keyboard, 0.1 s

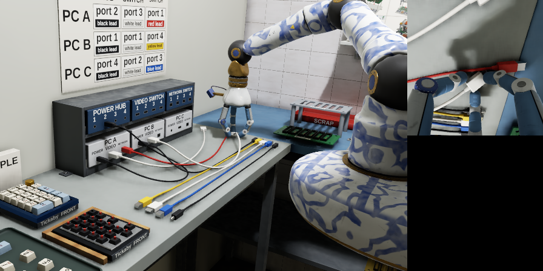R 120 365 1249, 1 100 0, 82 -1 57, 28, tips 0 -22 147, 19 11 146, -19 11 147. Base. Camera 383, 2 29 96, 100 -6 0

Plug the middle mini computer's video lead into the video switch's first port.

> f1 x1 thumb 0 1 0 index 1 1 0 middle 2 -1 0
